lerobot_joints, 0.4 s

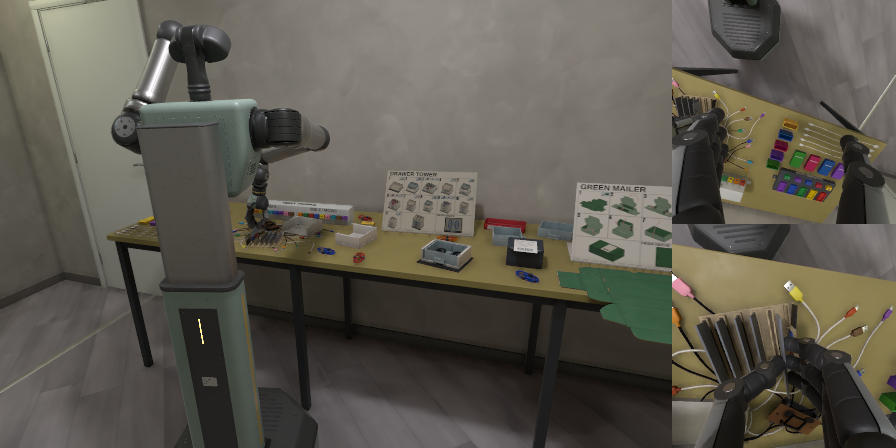R joints 79 13 -102 85 -64 -8 75, 513 27 82, 3 18 -98, 9 98 18, 0, tips 0 -7 143, 23 7 146, 0 8 146, -23 8 146. L joints 153 -17 146 132 32 28 81, 403 330 336, 0 1 -100, 0 100 1, 126, tips 0 76 145, 23 -74 147, 0 -74 147, -23 -74 147. Torso joints 826. Base. Camera -1153 -531 659, 94 11 -32, 11 -99 -4
{"right_j1.pos": 78.7, "right_j2.pos": 13.1, "right_j3.pos": -101.8, "right_j4.pos": 84.8, "right_j5.pos": -64.2, "right_j6.pos": -7.9, "right_j7.pos": 75.2, "right_grip.pos": 0, "right_thumb_x.pos": 0.0, "right_thumb_y.pos": -6.7, "right_thumb_z.pos": 143.2, "right_index_x.pos": 23.0, "right_index_y.pos": 6.9, "right_index_z.pos": 146.3, "right_middle_x.pos": 0.0, "right_middle_y.pos": 7.6, "right_middle_z.pos": 146.1, "right_ring_x.pos": -23.0, "right_ring_y.pos": 8.2, "right_ring_z.pos": 146.1, "left_j1.pos": 153.4, "left_j2.pos": -17.1, "left_j3.pos": 145.8, "left_j4.pos": 132.2, "left_j5.pos": 32.2, "left_j6.pos": 28.5, "left_j7.pos": 80.7, "left_grip.pos": 100, "left_thumb_x.pos": 0.0, "left_thumb_y.pos": 75.7, "left_thumb_z.pos": 144.9, "left_index_x.pos": 23.0, "left_index_y.pos": -74.1, "left_index_z.pos": 146.5, "left_middle_x.pos": 0.0, "left_middle_y.pos": -74.1, "left_middle_z.pos": 146.5, "left_ring_x.pos": -23.0, "left_ring_y.pos": -74.1, "left_ring_z.pos": 146.5, "t1.pos": 826.0, "forward.pos": 0.0, "left.pos": 0.0, "turn_left.pos": 0.0}

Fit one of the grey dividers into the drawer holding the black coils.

{"right_j1.pos": 78.7, "right_j2.pos": 18.5, "right_j3.pos": -101.2, "right_j4.pos": 90.2, "right_j5.pos": -64.4, "right_j6.pos": -8.6, "right_j7.pos": 75.6, "right_grip.pos": 0, "right_thumb_x.pos": 0.0, "right_thumb_y.pos": 15.8, "right_thumb_z.pos": 130.6, "right_index_x.pos": 23.0, "right_index_y.pos": -6.7, "right_index_z.pos": 139.7, "right_middle_x.pos": 0.0, "right_middle_y.pos": -7.0, "right_middle_z.pos": 139.1, "right_ring_x.pos": -23.0, "right_ring_y.pos": -5.8, "right_ring_z.pos": 139.1, "left_j1.pos": 153.5, "left_j2.pos": -17.2, "left_j3.pos": 145.8, "left_j4.pos": 132.3, "left_j5.pos": 32.2, "left_j6.pos": 28.5, "left_j7.pos": 80.7, "left_grip.pos": 100, "left_thumb_x.pos": 0.0, "left_thumb_y.pos": 75.7, "left_thumb_z.pos": 144.9, "left_index_x.pos": 23.0, "left_index_y.pos": -74.1, "left_index_z.pos": 146.5, "left_middle_x.pos": 0.0, "left_middle_y.pos": -74.1, "left_middle_z.pos": 146.5, "left_ring_x.pos": -23.0, "left_ring_y.pos": -74.1, "left_ring_z.pos": 146.5, "t1.pos": 826.0, "forward.pos": 0.0, "left.pos": 0.0, "turn_left.pos": 0.0}
